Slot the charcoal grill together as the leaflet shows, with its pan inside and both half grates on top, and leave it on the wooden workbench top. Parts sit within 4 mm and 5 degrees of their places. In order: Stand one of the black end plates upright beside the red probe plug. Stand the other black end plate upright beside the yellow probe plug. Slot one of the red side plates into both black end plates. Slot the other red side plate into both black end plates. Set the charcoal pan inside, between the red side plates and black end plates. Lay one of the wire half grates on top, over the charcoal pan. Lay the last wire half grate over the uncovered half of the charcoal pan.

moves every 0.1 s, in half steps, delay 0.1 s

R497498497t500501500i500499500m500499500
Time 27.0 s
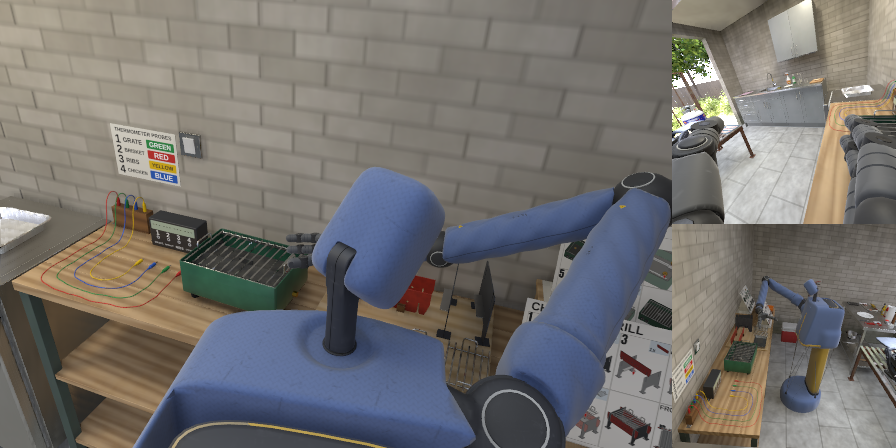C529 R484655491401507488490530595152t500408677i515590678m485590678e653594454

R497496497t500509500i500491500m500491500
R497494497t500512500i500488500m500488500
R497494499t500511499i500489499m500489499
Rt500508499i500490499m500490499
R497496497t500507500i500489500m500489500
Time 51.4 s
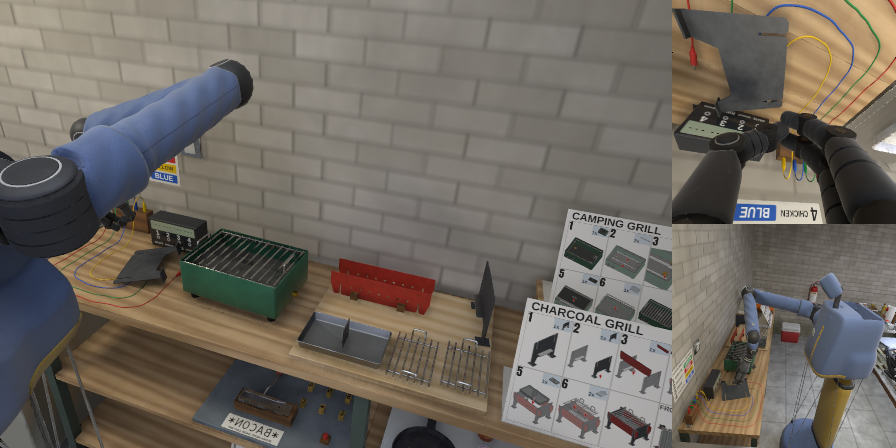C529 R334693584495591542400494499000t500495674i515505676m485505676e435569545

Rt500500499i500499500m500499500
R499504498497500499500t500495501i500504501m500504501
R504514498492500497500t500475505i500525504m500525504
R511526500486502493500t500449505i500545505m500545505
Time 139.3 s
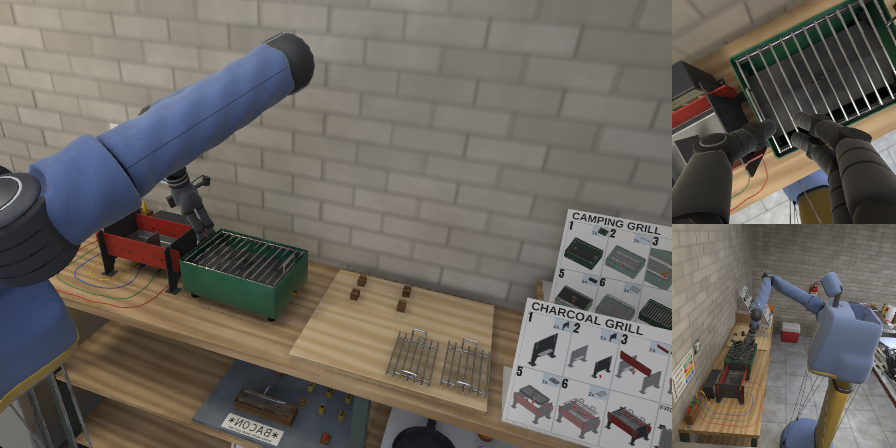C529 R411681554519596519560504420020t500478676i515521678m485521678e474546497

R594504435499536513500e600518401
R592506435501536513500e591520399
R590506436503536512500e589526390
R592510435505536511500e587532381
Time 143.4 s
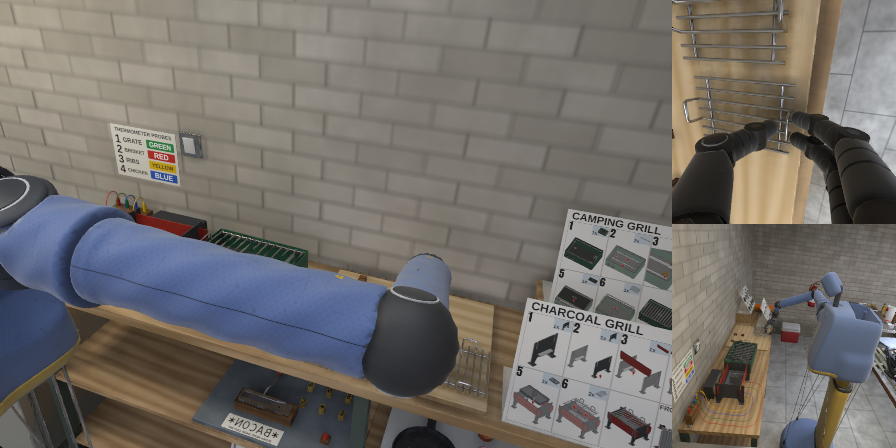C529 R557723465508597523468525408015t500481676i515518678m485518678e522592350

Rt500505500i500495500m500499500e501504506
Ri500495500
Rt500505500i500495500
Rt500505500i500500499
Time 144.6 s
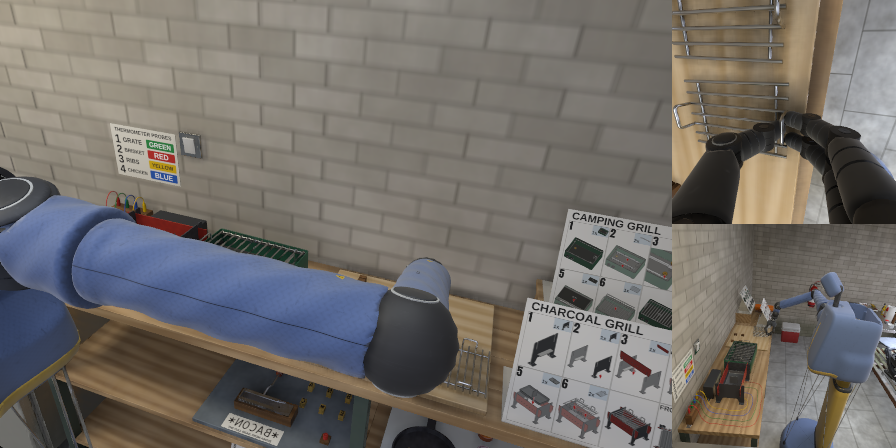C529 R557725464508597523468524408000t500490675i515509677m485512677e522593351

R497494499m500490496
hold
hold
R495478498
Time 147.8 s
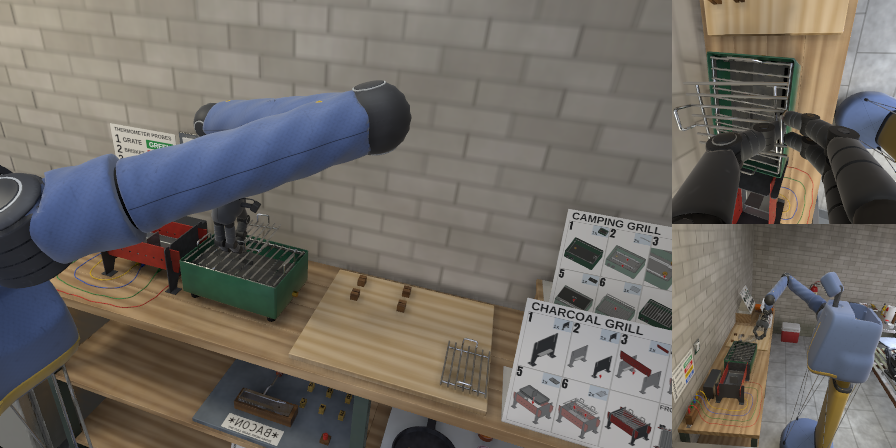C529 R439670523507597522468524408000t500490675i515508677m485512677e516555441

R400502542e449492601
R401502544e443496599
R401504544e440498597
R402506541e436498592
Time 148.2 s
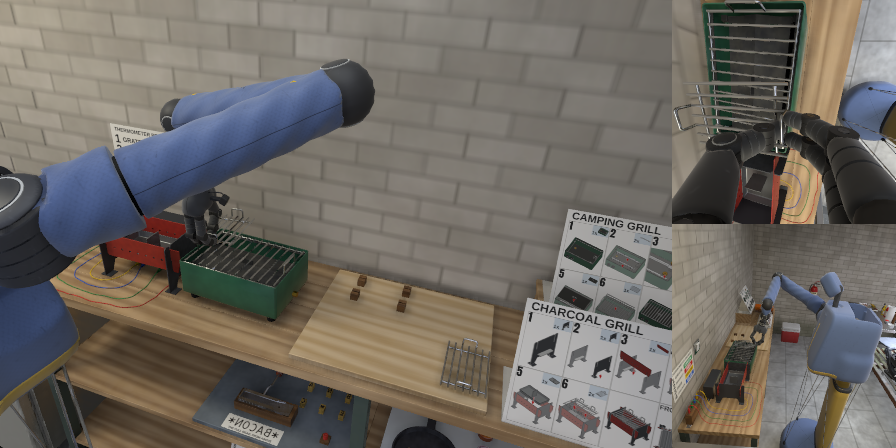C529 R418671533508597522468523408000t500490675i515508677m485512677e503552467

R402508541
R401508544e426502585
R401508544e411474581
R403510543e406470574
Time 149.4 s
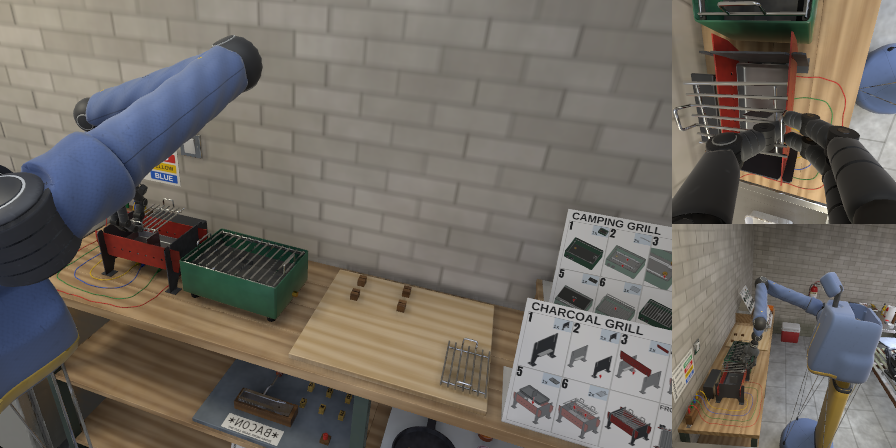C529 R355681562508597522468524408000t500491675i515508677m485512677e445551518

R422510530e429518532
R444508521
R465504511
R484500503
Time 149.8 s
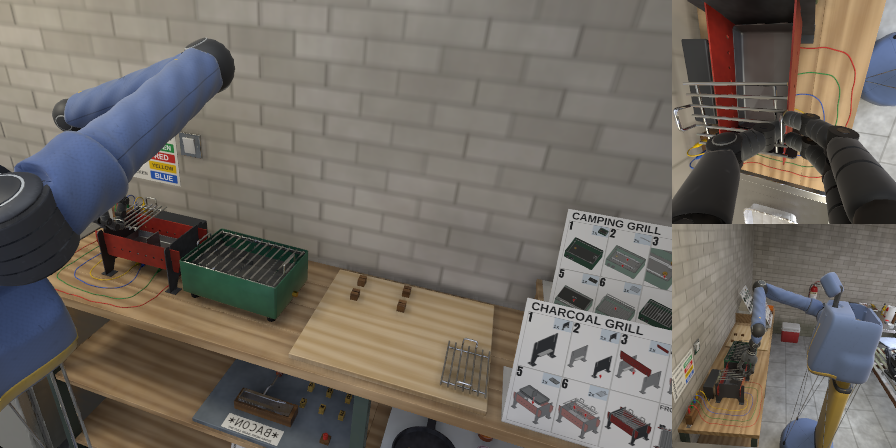C529 R340683569508597523468524408000t500491675i515508677m485512677e429555525

R493496499
R497496499
hold
hold
hold
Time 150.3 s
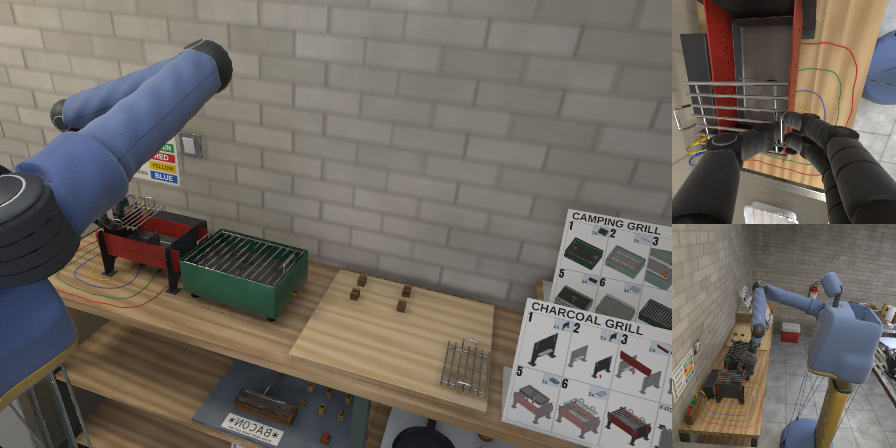C529 R339684569507597523468524408000t500491675i515508677m485512677e427556526

hold
hold
R500498500
hold
R497498499
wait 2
R497506499502502499500
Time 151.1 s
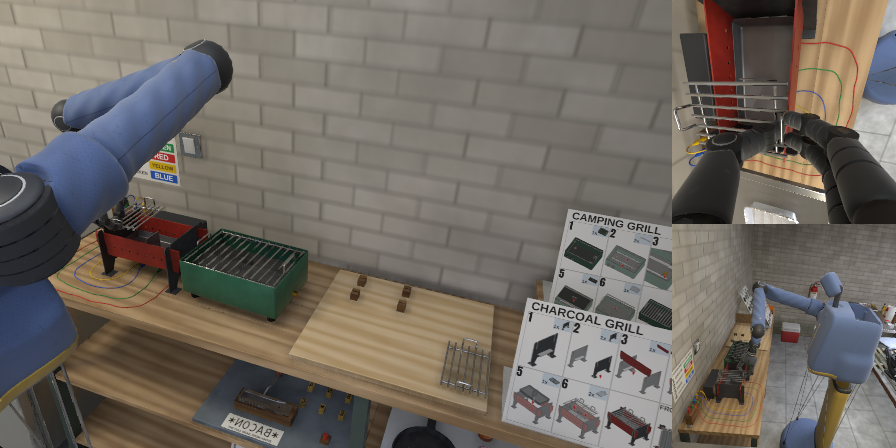C529 R339684569507597523468524408000t500491675i515508677m485512677e427556526

R496518500501506502500
R495526498502508504500
R495526498502508504500
R496522495501506502500
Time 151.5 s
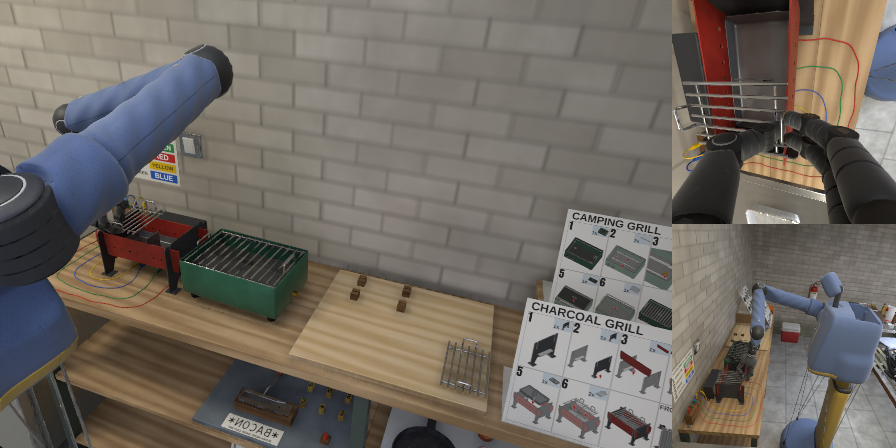C529 R339688570507597523464524410000t500491675i515508677m485512677e427559527

R497514497
R497510497
R497510497t500515493i500490496m500488495
R497506499t500505498i500496499m500496499
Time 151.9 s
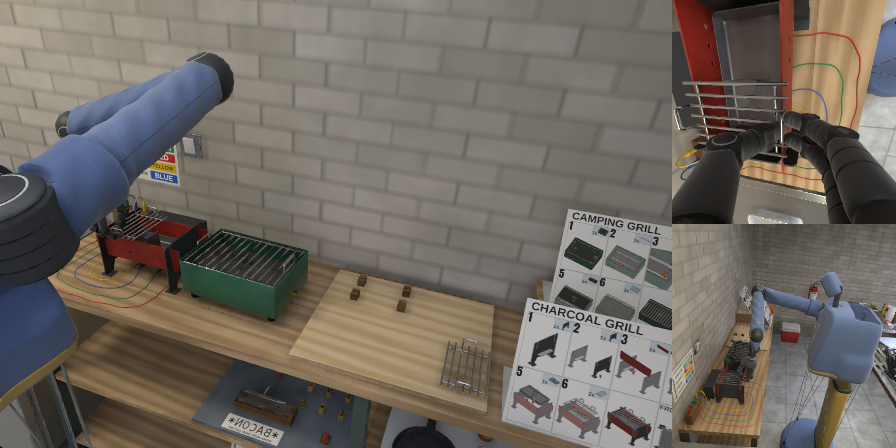C529 R338692569506597522462523411000t500491675i515508677m485512677e427563528

Rt500499500i500501500m500501500
Rt500498500i500502500m500502500
R499500498500500500500t500497500i500503500m500503500
Rt500496500i500504500m500504500
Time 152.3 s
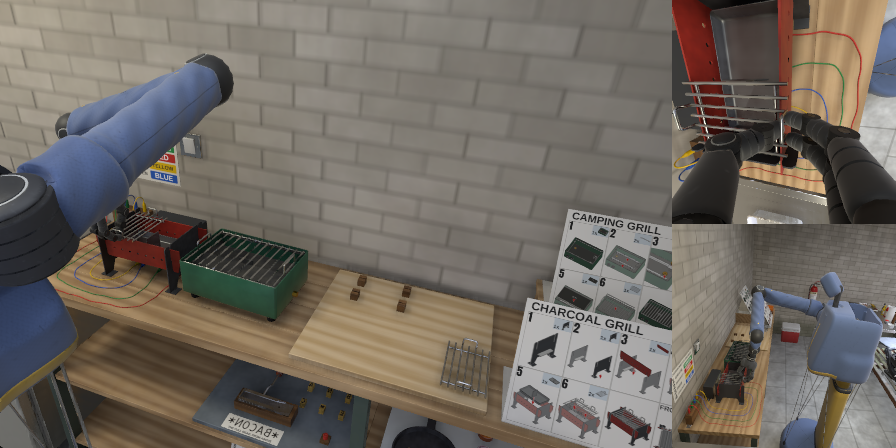C529 R338693569506597523462524411001t500489676i515510678m485514678e427564528

Rt500492500i500509500m500506500
R497498499t500491501i500507500m500504500
Rm500502500
Rt500498500
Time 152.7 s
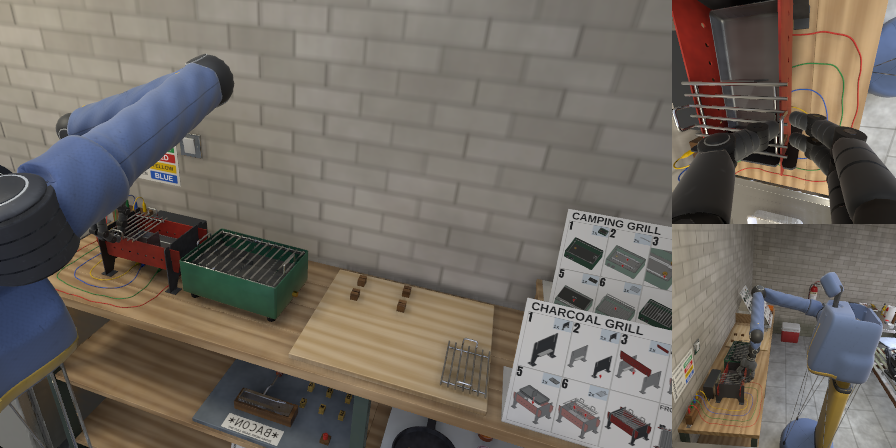C529 R338693569506597523462523411014t500481676i515517678m485519678e427564528

hold
Rt500501500
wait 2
R500482500
R503464501
R510444502
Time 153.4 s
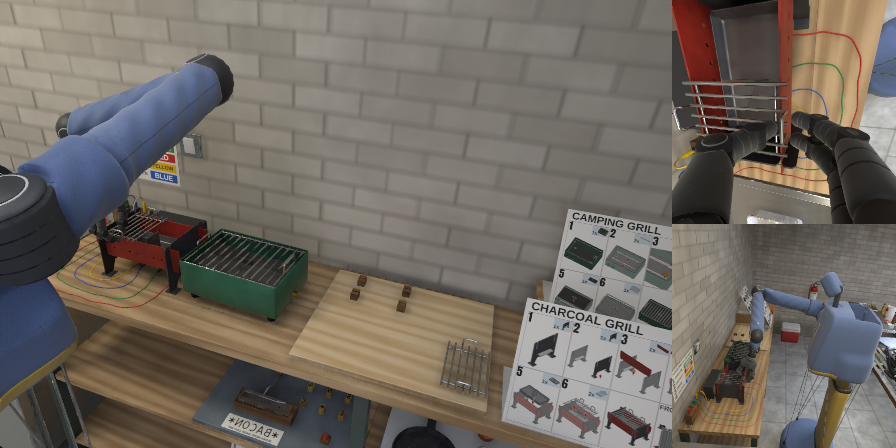C529 R338692569506597523462523411017t500480676i515519678m485519678e427563528

R522434501497500499500t500504500i500496500m500497500e522454481
R544442507492498497500m500496500e533452476
R566460515488498497500t500504500i500495500e525438472
R577480521484498494500t500504500i500495500m500496500e522448475
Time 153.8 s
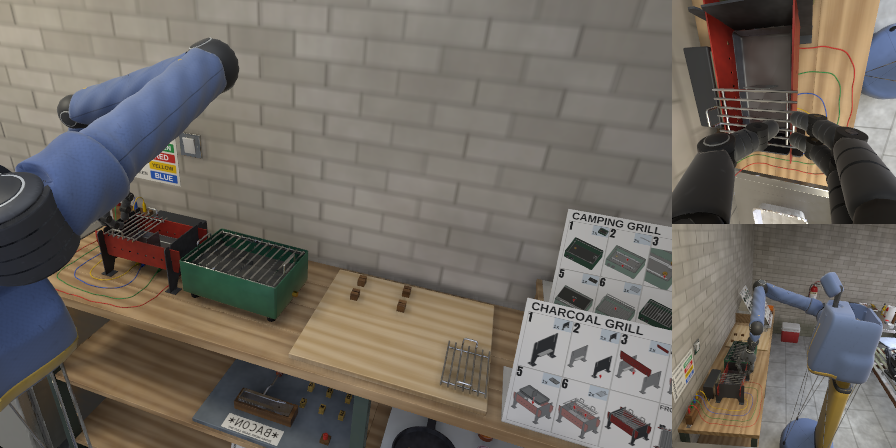C529 R344680570507598521463522410012t500483676i515516678m485517678e432553524

R580490523482498493500t500504500i500495500m500496500e524480485
R578506522480498494500t500504500i500495500m500496500e519502494
R575518521480496494500t500504500i500495500m500496500e513512499
R570532519482496493500t500504500i500496500m500496500
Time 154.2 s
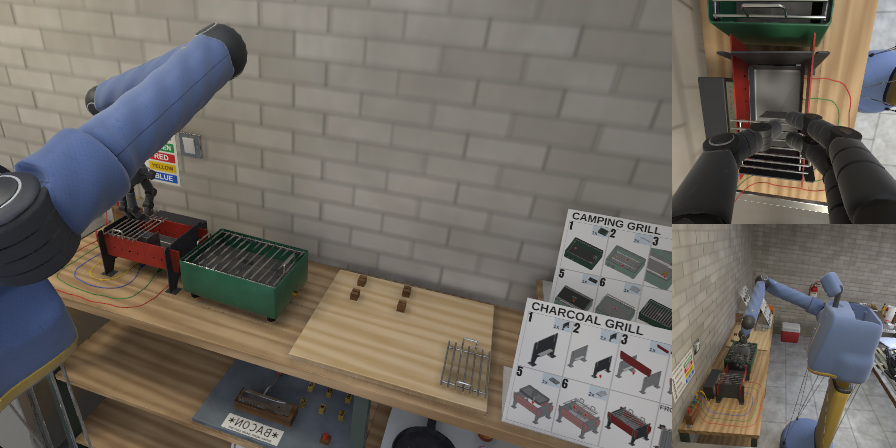C529 R362678575511599508465511407002t500487676i515511678m485513678e437546520

R562544516484498494500t500504500m500496500
R542562510489498496500t500501500i500499500m500500501
R524574505496500495500t500505498i500495498m500496499
R511574500t500513494i500489496m500490496
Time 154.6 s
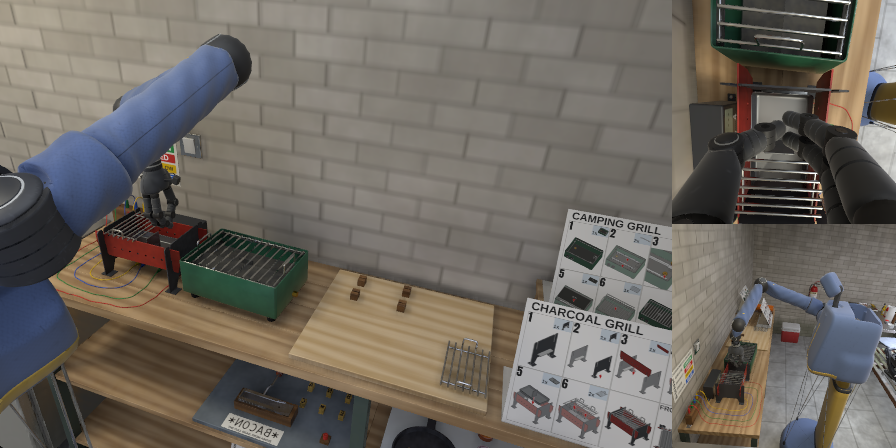C529 R376688578514599496467500406000t500491676i515507678m485509678e439553521

R505566498t500520489i500483492m500484492
R503552497t500517491i500486493
R500540496t500510495i500492496m500493497e497528508
R499534498t500505498i500495498m500497499e494522507
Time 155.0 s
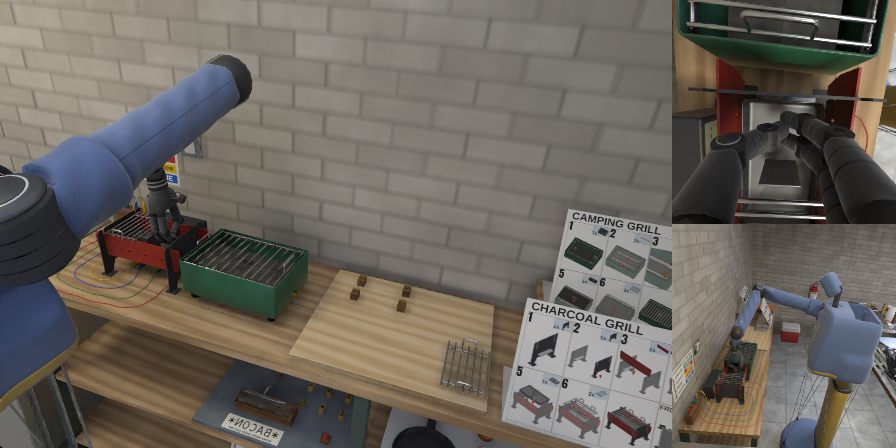C529 R378704578515599495467500406000t500495674i515504677m485505676e438563524

R499534498t500499501i500501500m500502501e496526506
R499530498t500498500e504536505
R499524498m500502500e514542502
R503514497m500501500e509526500
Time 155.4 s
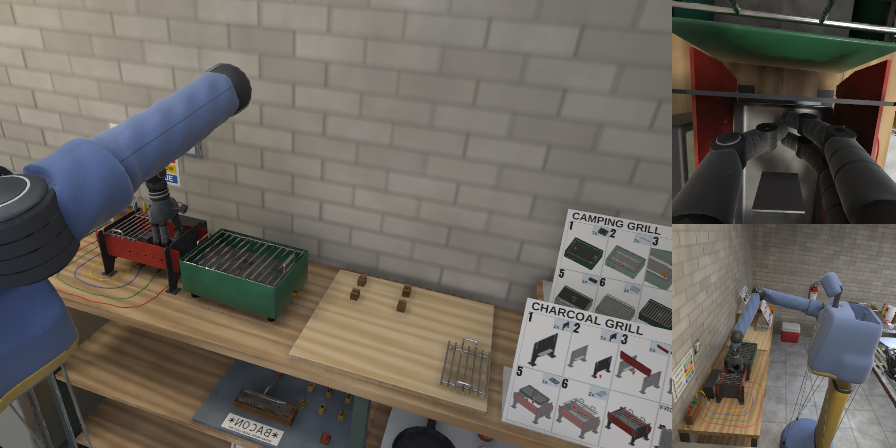C529 R379711578515599495467501406000t500494675i515506678m485507677e438569525

R503504497e506514499
R502498495500500500500m500500501e506508499
R501498493e502500499
R501498493e504502498
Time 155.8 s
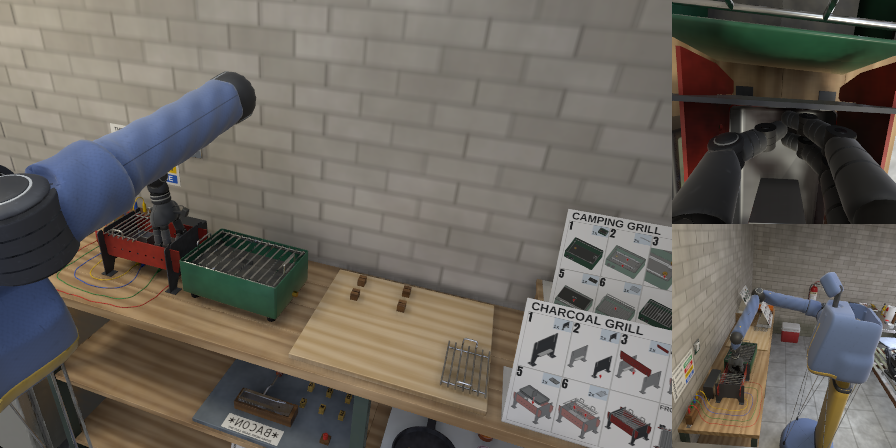C529 R380713578515599495467501406000t500493675i515506677m485507677e440572525

R501498493t500501500e504502498
Re500502500
hold
Rt500501500
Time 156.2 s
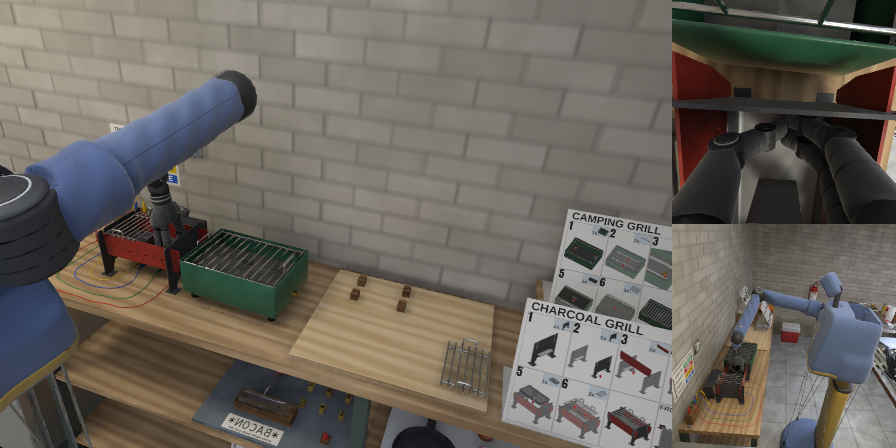C529 R380713577515599495467501406000t500493675i515505677m485506677e441571524

hold
Ri500499500
R496494502
R495488504
R492472506t500501500
R490452502
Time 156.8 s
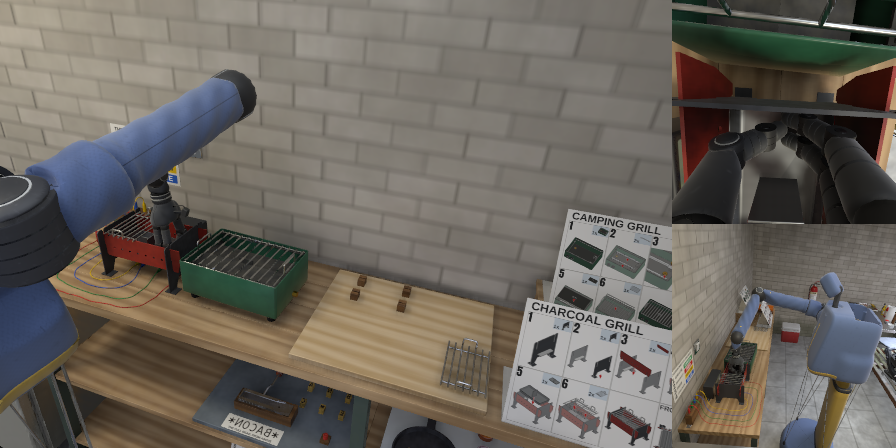C529 R380712577515599495467501406000t500493675i515505677m485507678e440570525

R490432498t500497500i500503500m500503500
R493418494t500490501i500510501m500509501
R499408487t500486501i500514500m500513500
R509402476t500488501i500513500m500511500e522436475
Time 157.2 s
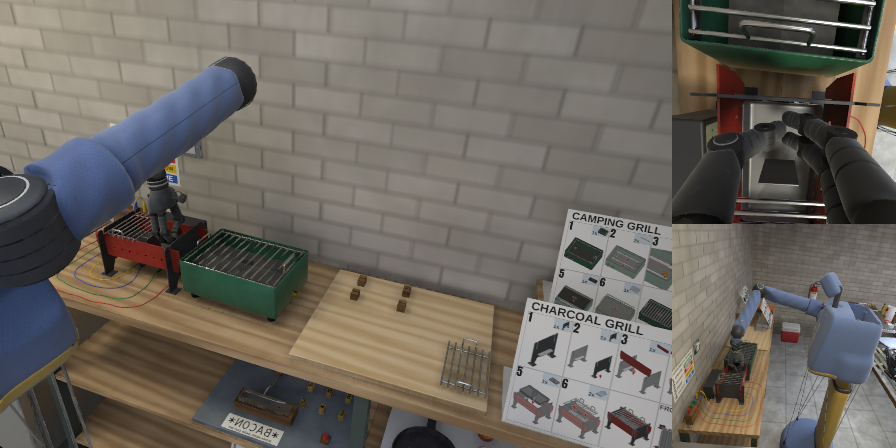C529 R379699577515599496467501406000t500490676i515508678m485510678e441562522

R535406456500500500500i500508500m500507500e548434459
R560416438e575440443
R587438424501500502500e596456429
R603458422503500501500e601458418
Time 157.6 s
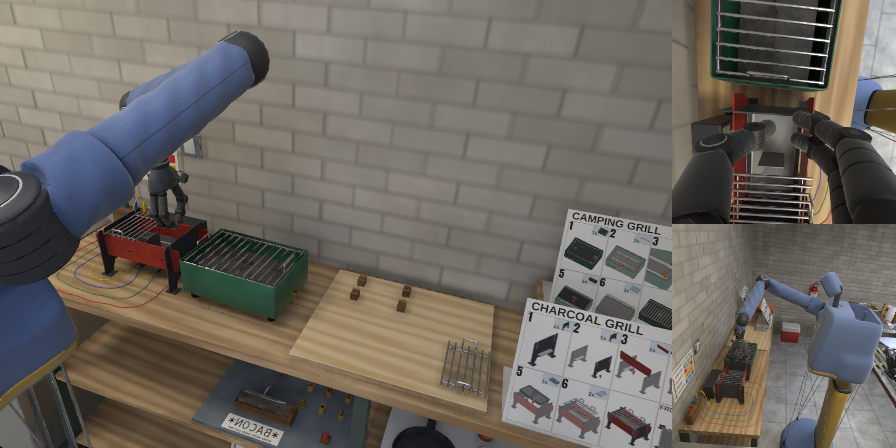C529 R386679568515599497467502406020t500478677i515521678m485520678e452547513

R613480424503500501500e597464413
R615494429503500501500e595482414
R615504434503500501500e600498410
R616512436504500500500e600510405
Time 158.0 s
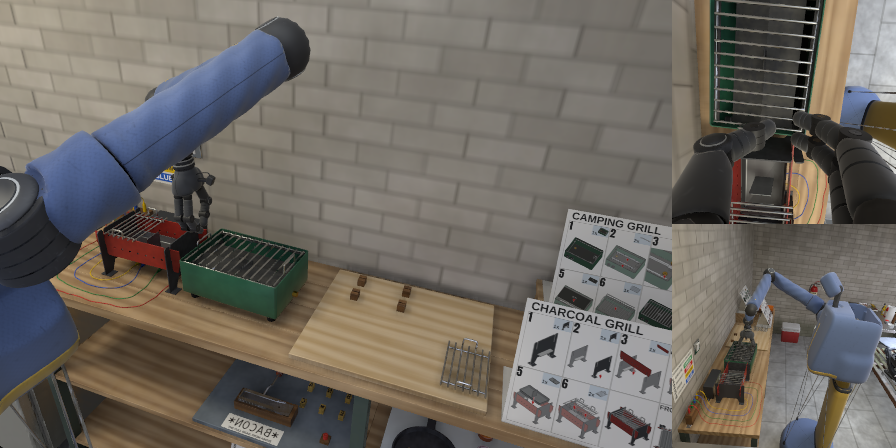C529 R411674552514599500467505406020t500478677i515521678m485521678e475539493

R617514437504500500500e596516401
R616516440504498500500e590522397
R616518440504498500500e587526389
R616518440504500500500e582528383
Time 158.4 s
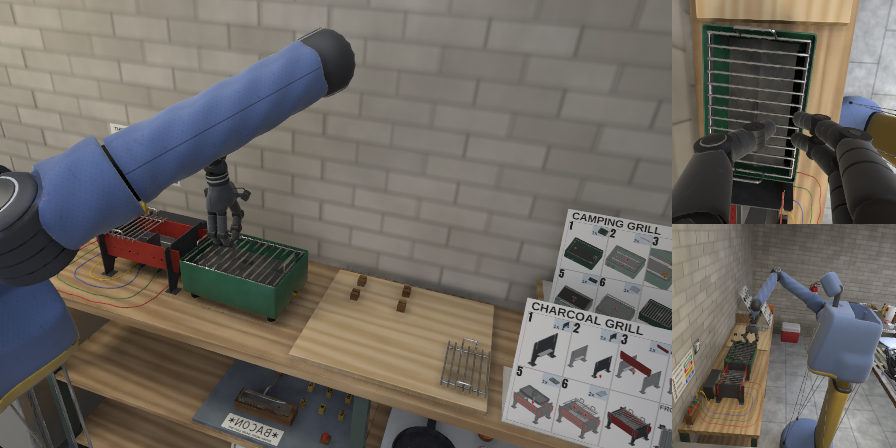C529 R437677539513599504468508406021t500478677i515521678m485521678e496541471

R614516441504500500500e576530379
R614518441506500499500e570536373
R614518441506500499500e564538369
R616518440506500499500e555540366
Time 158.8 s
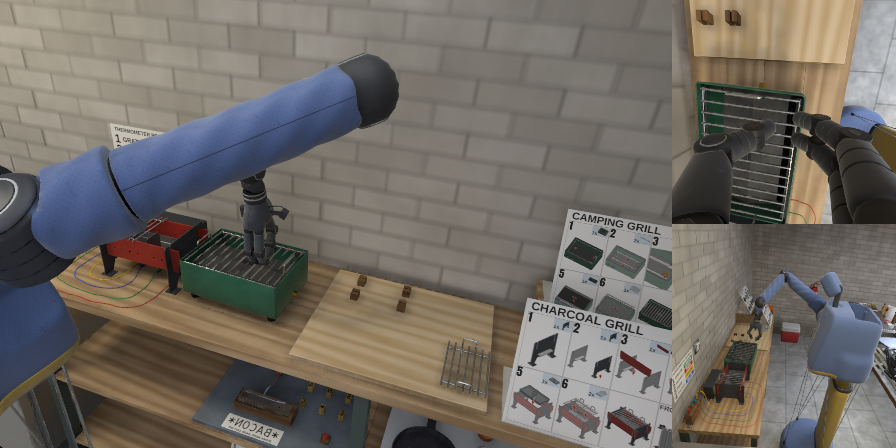C529 R463682526512599508468512406021t500478677i515521678m485521678e513547444

R616516440506500499500e547544363
R616516440506500499500e539546360
R616514440507500501500e529548363
R615512438
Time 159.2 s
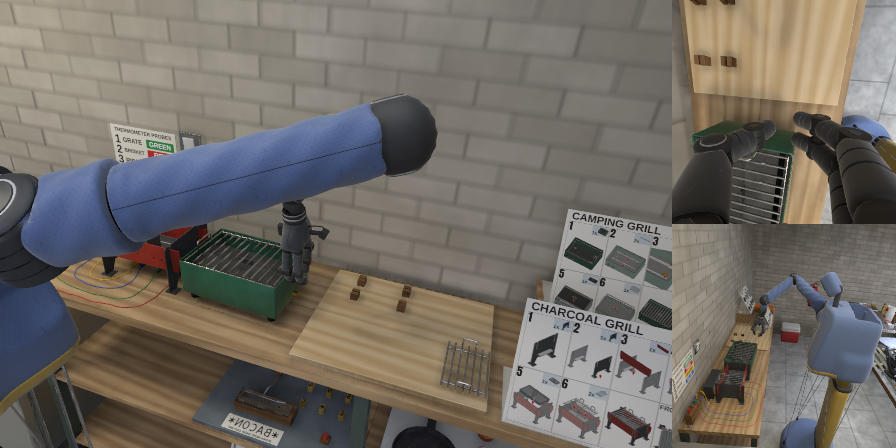C529 R490686513511599513469516406021t500478677i515521678m485521678e523556413

R614512436504500500500
R613512439506500499500e507554377
R611512440506500499500e501560388
R609512441506500499500e497574394
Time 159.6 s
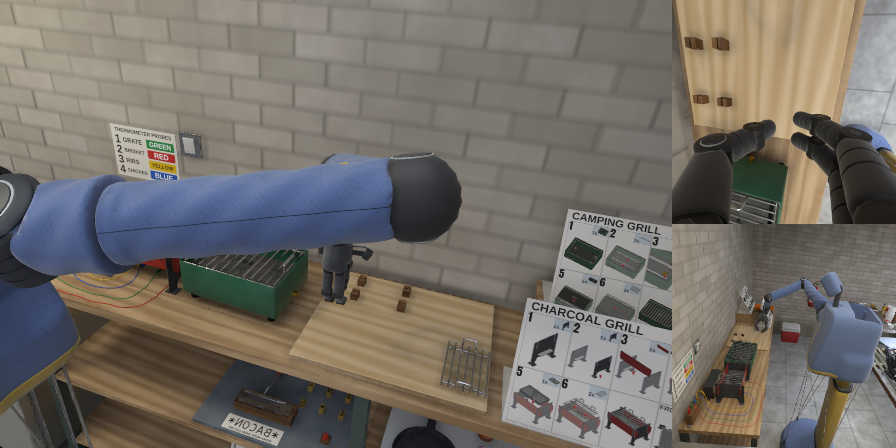C529 R516690499509598517468519407021t500478677i515521678m485521678e527567385

R610514436e493568405
R611514435504500498500e489554415
R612516437505500498500e486542430
R611520435505500498500e486534438
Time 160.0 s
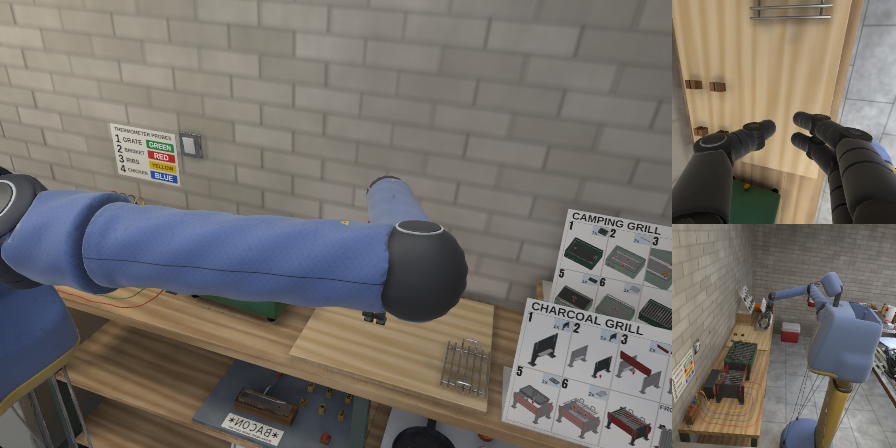C529 R541694485508597521469522408021t500478677i515521678m485521678e525581364

R610520436504500498500e489528455
R611522435502500499500e492520473
R610524438e496512486
R607524440e499506498
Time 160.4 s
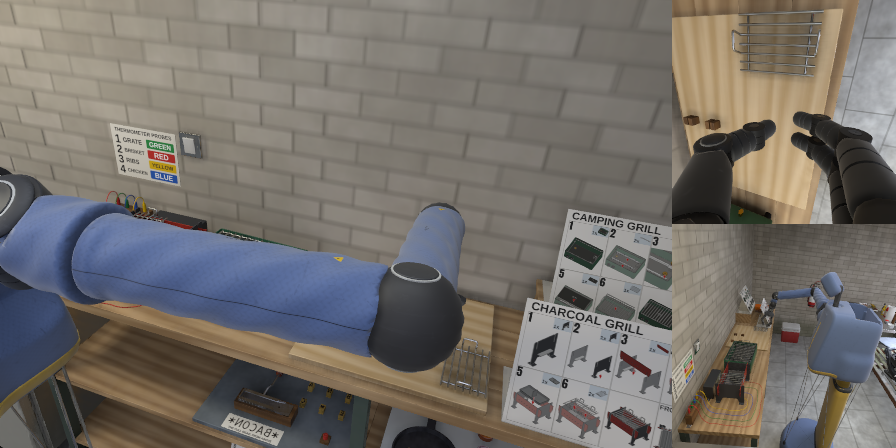C529 R566699471507597524469525408021t500478677i515521678m485521678e522587353

R592520446
R576516455
R552510468
R529504481
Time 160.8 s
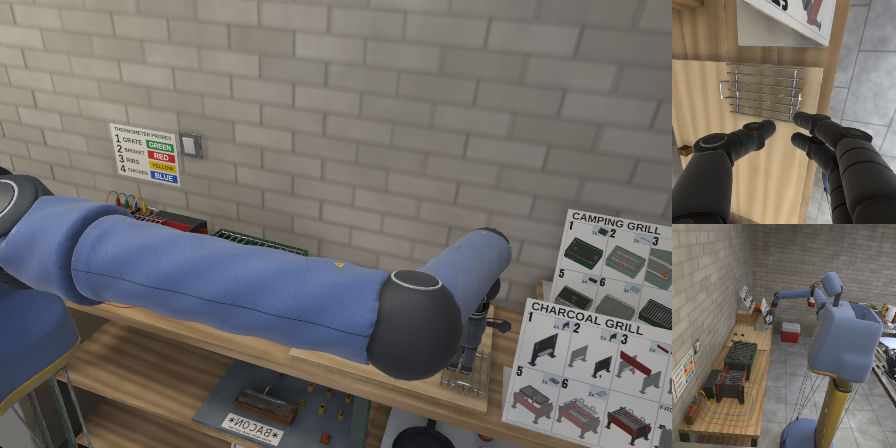C529 R588705459507597524469525408021t500478677i515521678m485521678e522588352

R514498492
R505496498e504506509
hold
hold
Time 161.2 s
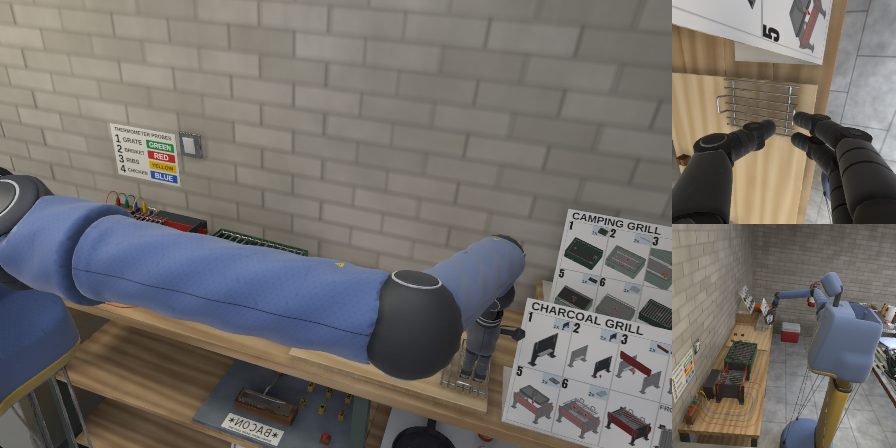C529 R592706456508597524469525408021t500478677i515521678m485521678e522589352

hold
hold
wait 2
R495496498
R494494496
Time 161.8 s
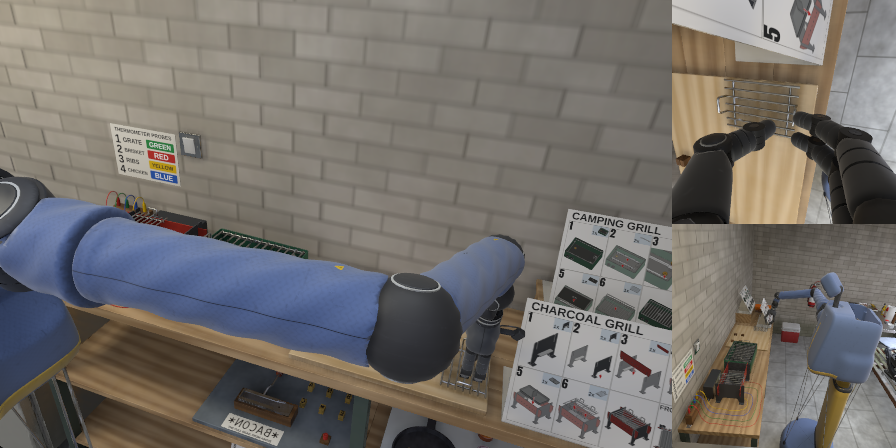C529 R592706456508597524469525408021t500478677i515521678m485521678e522589352

hold
hold
hold
R496512502
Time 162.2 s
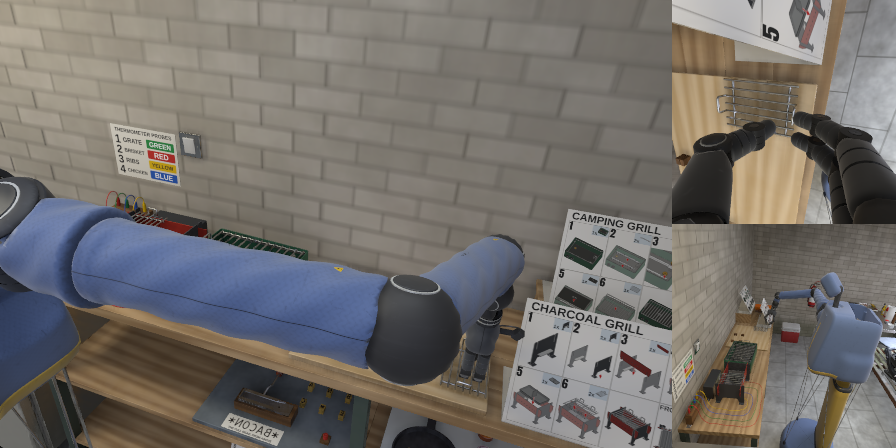C529 R592706456508597524469525408021t500478677i515521678m485521678e522590352

R493530503
R491548504500502500500
R488556503500504500500
R491552500
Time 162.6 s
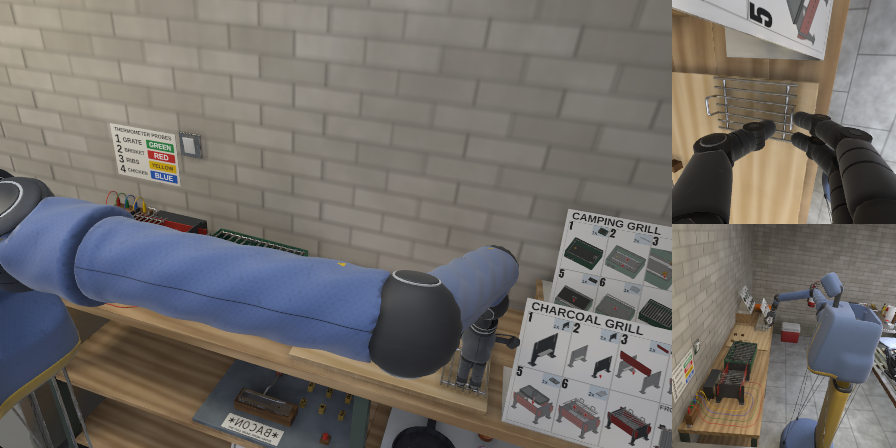C529 R591714457508597523468524408021t500478677i515521678m485521678e523590354

R495542498t500505500i500496500m500496500
R495530498m500495500
R496520500t500505500i500496500m500495500
R497508499t500505500i500495500m500495500
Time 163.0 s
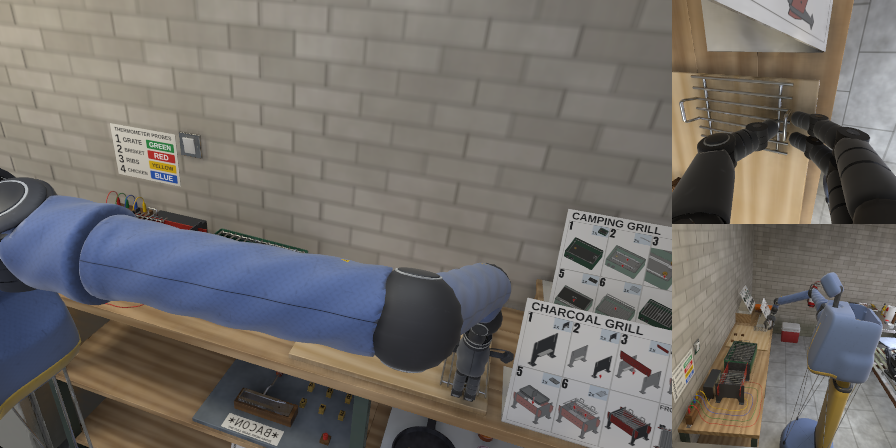C529 R591724457508597523467524409013t500482677i515518678m485517678e524591358

Rt500505500m500495500
Rt500505500i500495500m500499500
Rt500505500i500495500m500501500
Rt500505500i500495500
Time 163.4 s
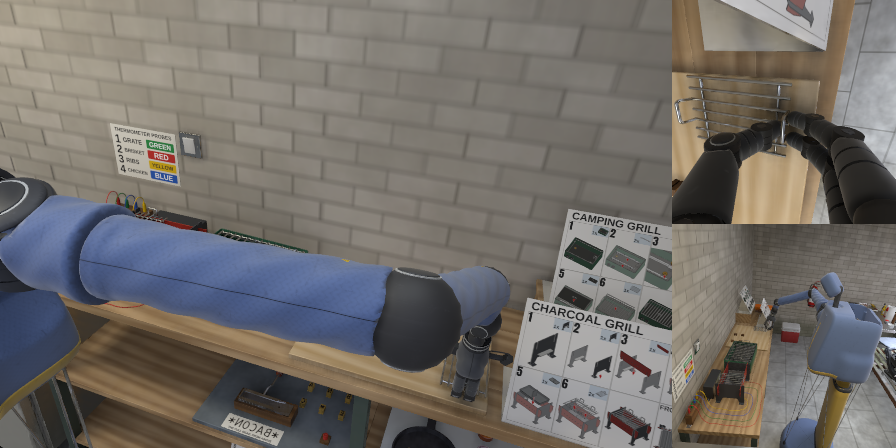C529 R591725457508597523468525409004t500488677i515513678m485514678e524591358

Rt500503499i500498499m500496499
Rt500508496i500493497m500491497
Rt500514492i500488494m500486495
R496494500
R494478501t500514493i500488495
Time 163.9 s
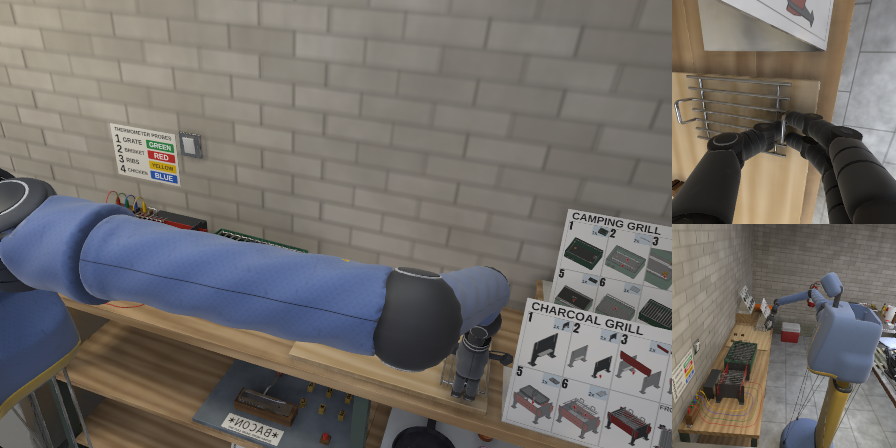C529 R591725457508597523467525409000t500491676i515511678m485512678e524591358

R490460502m500488495e498508490
R474440511
R457428521
R440424533t500516492i500487495m500486495
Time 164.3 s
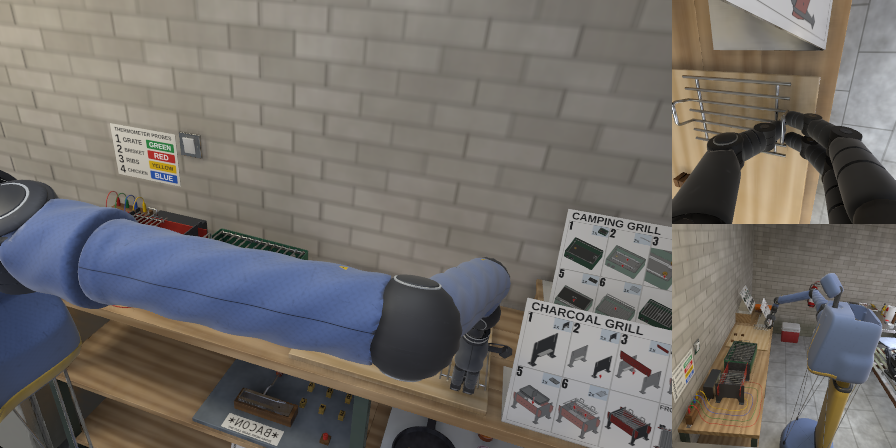C529 R588718458508597523468524409000t500491676i515511677m485512677e523592355

R426430539t500518491i500486494m500485494
R419438545t500520489i500484493m500483493
R416446548
R412452548
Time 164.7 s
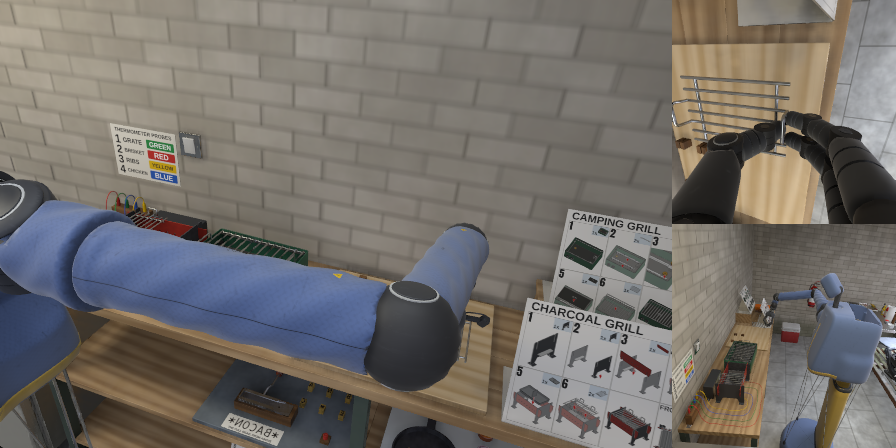C529 R574704466509597523467525409000t500491676i515510677m485511678e522591351

R410454549
R408458549
R407462548
R407462548
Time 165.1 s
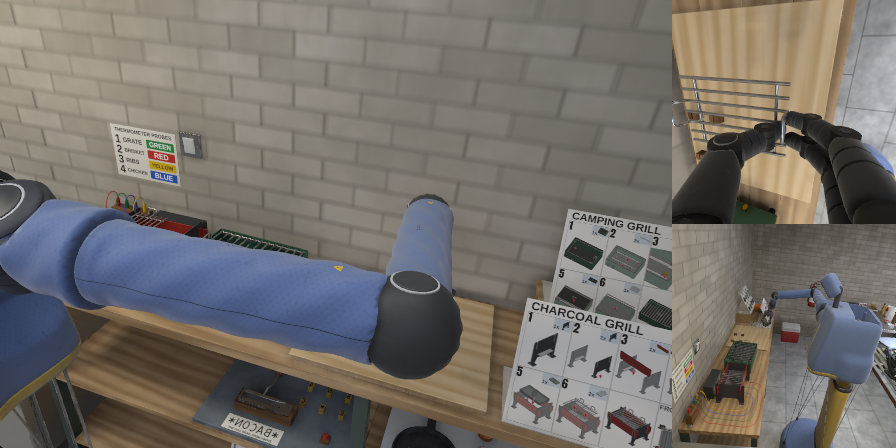C529 R555695477509597523467525409000t500491675i515510677m485511678e523589354

R407464548
R405464548
R405466547e510480542
R405468547e509478546
